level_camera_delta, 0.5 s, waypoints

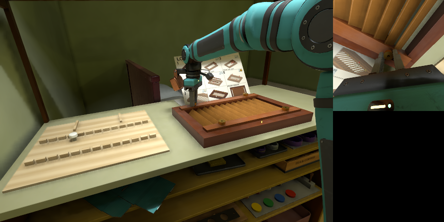R 112 282 800, 0 100 0, -50 0 -87, 25. Base. Camera 346, -2 37 93, 100 7 0

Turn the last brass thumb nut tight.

R500500499500613500494 B500500500
